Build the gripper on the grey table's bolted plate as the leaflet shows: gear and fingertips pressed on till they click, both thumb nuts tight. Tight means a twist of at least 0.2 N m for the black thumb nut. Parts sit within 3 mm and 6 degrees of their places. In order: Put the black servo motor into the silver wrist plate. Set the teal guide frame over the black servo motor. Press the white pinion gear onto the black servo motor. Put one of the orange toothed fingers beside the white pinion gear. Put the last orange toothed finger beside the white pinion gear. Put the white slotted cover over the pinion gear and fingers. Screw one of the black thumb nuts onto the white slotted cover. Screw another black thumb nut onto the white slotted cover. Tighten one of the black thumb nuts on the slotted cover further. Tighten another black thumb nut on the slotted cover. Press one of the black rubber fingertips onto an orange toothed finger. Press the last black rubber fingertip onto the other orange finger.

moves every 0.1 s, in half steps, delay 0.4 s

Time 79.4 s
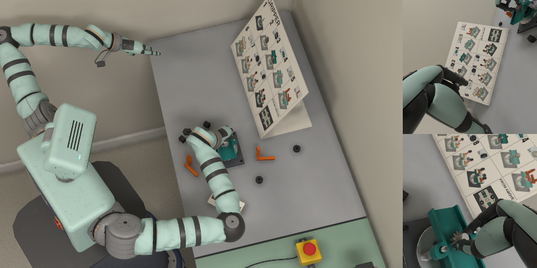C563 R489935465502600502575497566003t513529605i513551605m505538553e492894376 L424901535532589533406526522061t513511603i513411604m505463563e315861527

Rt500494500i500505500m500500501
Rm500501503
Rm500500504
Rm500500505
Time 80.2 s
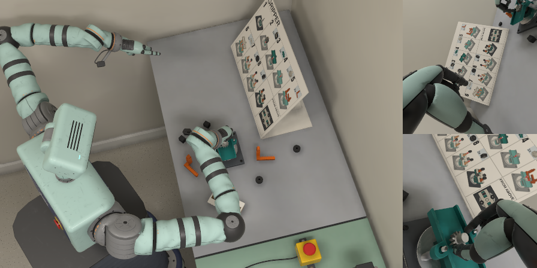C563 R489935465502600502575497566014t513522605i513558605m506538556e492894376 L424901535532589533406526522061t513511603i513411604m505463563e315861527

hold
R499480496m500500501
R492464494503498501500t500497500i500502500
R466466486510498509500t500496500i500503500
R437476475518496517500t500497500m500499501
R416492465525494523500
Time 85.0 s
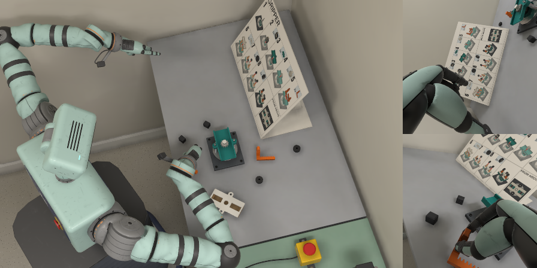C563 R459937455471591531573500569005t512527605i513551606m506537555e489908360 L424901535532589533406526522061t513511603i513411604m505463563e315862527

R561468536499534498500
R561474536501532497500
R556484534502530499500
R548494530502528499500
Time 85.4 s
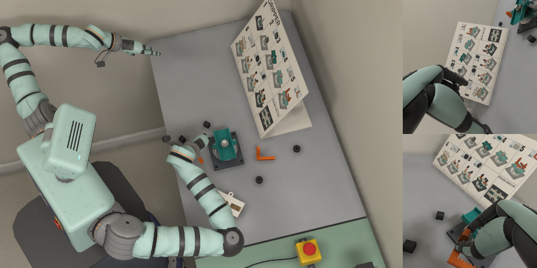C563 R468926461479592534585500553005t512527605i513550606m506537555e492900369 L424901535532589533406526522061t513511603i513411604m505463563e315862527

R535506522503522497500
R523514511501514497500
R512510504502506499500
R502502499502502499500
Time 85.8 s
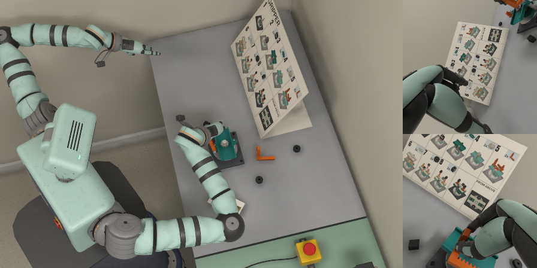C563 R483921471489592538596500528005t512527605i513551606m506537555e492895380 L424901535532589533406526522061t513511603i513411604m505463563e315861527

hold
hold
R499508496e499500498
R499518496
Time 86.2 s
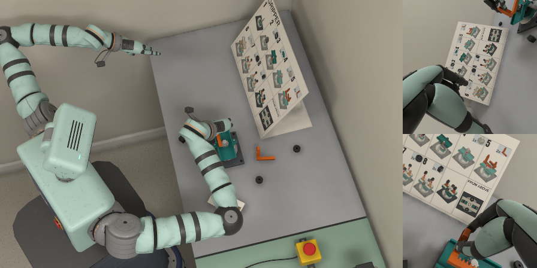C563 R488923474493591540598499519005t512527605i513550606m506537555e491896382 L424901536532589533406526522061t513511603i513411604m505463563e315861527

R499516496
R499510496
R499506496
R499506498
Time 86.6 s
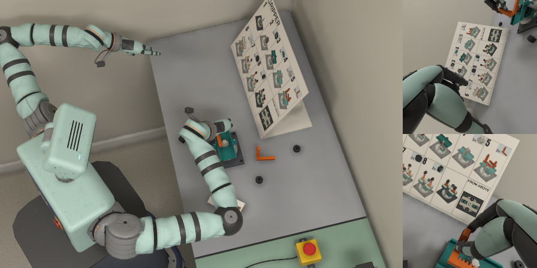C563 R488924474494591540598499519005t512527605i513550606m506537555e491896382 L424901535532589533406526522061t513511603i513411604m505463563e315861527

R499506498
R499506496500502500500
hold
hold
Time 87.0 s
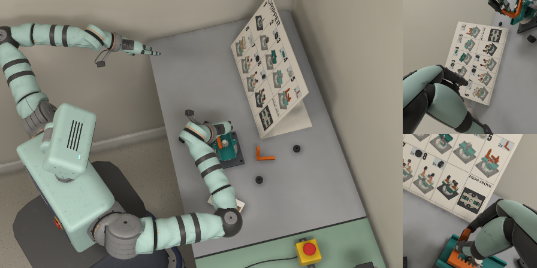C563 R488927474494591540598499519005t512527605i513551606m506537555e491898381 L424901535532589533406526522061t513511603i513411604m505463563e315861527

hold
R501502497501500502500
R501508497t501507498i501493498m500500499
Rt500502499i500498499
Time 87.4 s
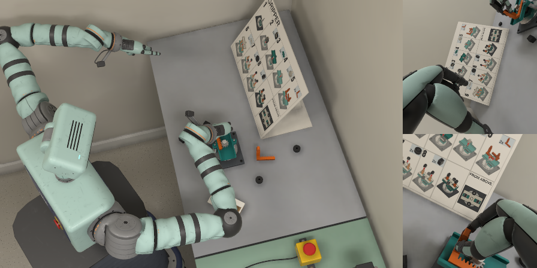C563 R488929474494591540598499518005t512527605i513551606m506537555e490899381 L424901535532589533406526522061t513511603i513411604m505463563e315861527

Rt500499500i500501500m500500501
Rt500499500i500501500m500500501
Rt500498500i500502500
Rt500498500i500502500
Rt500495500i499506500m500500501
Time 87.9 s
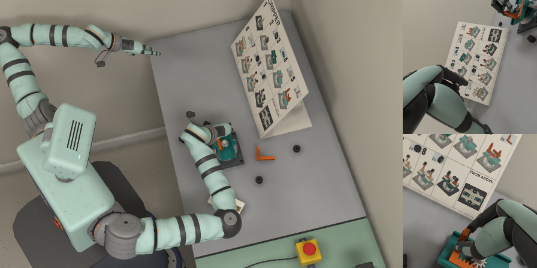C563 R488930474493591540598499518005t513526605i513551606m506537554e490900381 L424901535532589533406526522061t513511603i513411604m505463563e315861527

Rt500495500i499507500m500500502
Rt500497500i500505500
Ri500502499m500500502
hold
Rm499500502
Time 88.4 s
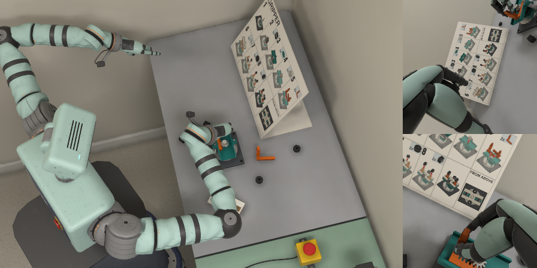C563 R488930474493591540598499518012t512522605i512556606m506537556e490900381 L424901535532589533406526522061t513511603i513411604m505463563e315861527

hold
Rm500500502
Ri500499500m500500502
hold
Rm500500502
R499496498
R499482498
R499468496m500500501
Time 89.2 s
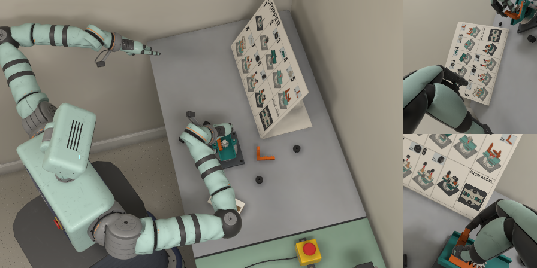C563 R488930474493591540598499518016t512520605i512559605m505537561e490900381 L424901535532589533406526522061t513511603i513411604m505463563e315861527

R499464496
R502466495498502501500i500501500
R527476486489504499500
R552488478482508498500
R568502470477512495500
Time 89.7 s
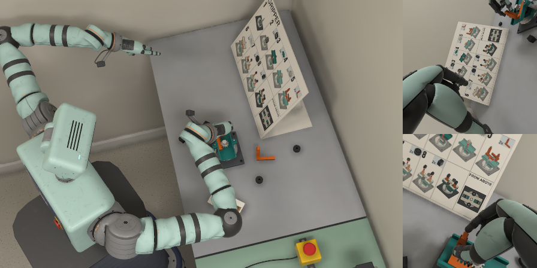C563 R488927474493591540598499518015t512520605i513559605m505537562e491898381 L424901536532589533406526522061t513511603i513411604m505463563e315861527

R574516468473512496500
R574524468472512497500
R572528469473512496500
R560532473476510498500
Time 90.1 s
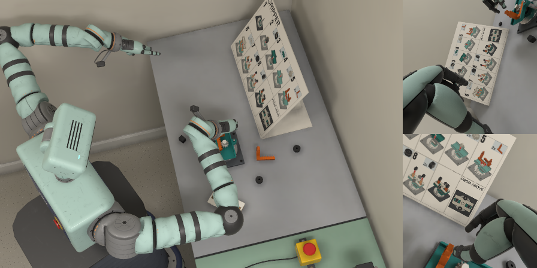C563 R494923471495594534599500514016t512520605i513559605m505536562e492893381 L423901536532589533406526522061t513511603i513411604m505463563e315861527

R548532479478508499500
R533530486485506499500
R518524490490504497500
R504514494495502498500
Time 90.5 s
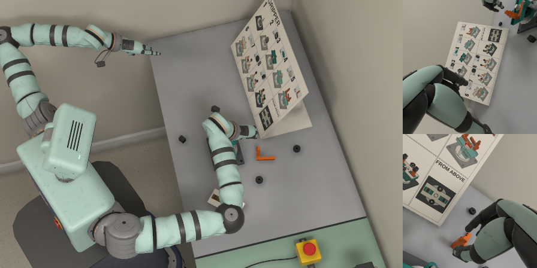C563 R511928464499599513600500505016t512520605i513560605m505536562e492891382 L424901535532589533406526522061t513511603i513411604m505463563e315861527

hold
hold
hold
R499518498
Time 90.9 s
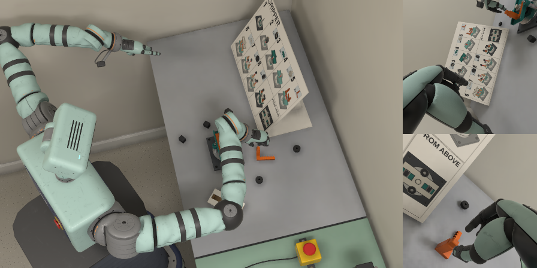C563 R519936461500600501600500501016t512520605i513560605m505536562e491892385 L424901536532589533406526522061t513511603i513411604m505463563e315861527

R499540498
R499538498
R499528498
R499514496
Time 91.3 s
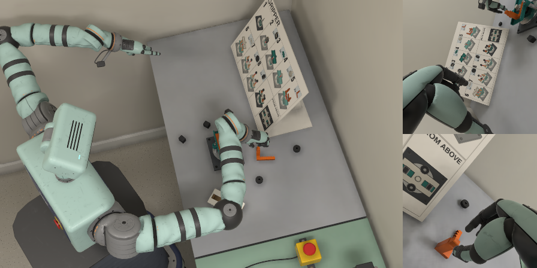C563 R519938461500600500600500500016t512520605i513560605m505536562e491894385 L424901535532589533406526522061t513511603i513411604m505463563e315861527

hold
hold
Rt500504500i500498500
Rt500507500i500495500
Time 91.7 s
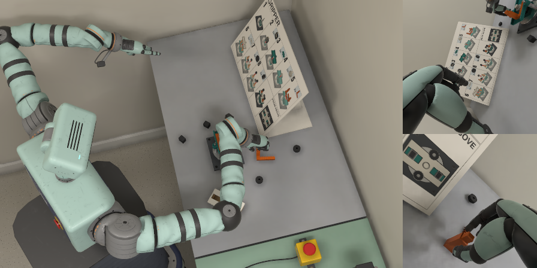C563 R519945461500600500600500500016t512520605i513560605m505536562e490897385 L424901536532589533406526522061t513511603i513411604m505463563e315861527

hold
Rt500506500i500495500
Rt500506500i500495500
Rt500506500i500495500
Rt501506499i501495500
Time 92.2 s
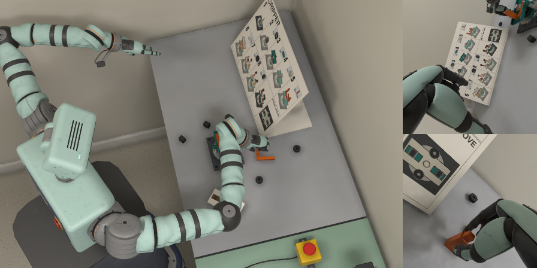C563 R519945461500600500600500500012t512523605i513558605m505536562e490897385 L424901535532589533406526522061t513511603i513411604m505463563e315861527

Rt500502499i500498499
Rt501506498i501494498m500500499
Rt501508497i501493497m500500497
Ri501493498
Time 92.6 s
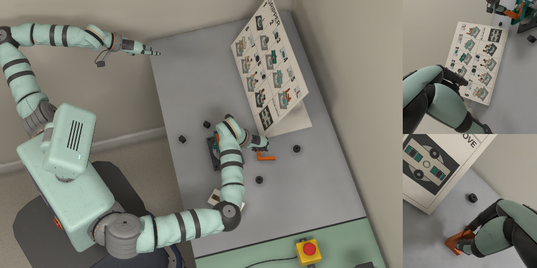C563 R519945461500600500600500500002t512529605i513552606m505536562e490897385 L424901535532589533406526522061t513511603i513411604m505463563e315861527

R499490498m500500497
R499480496m500500497
R499470496
R499466498
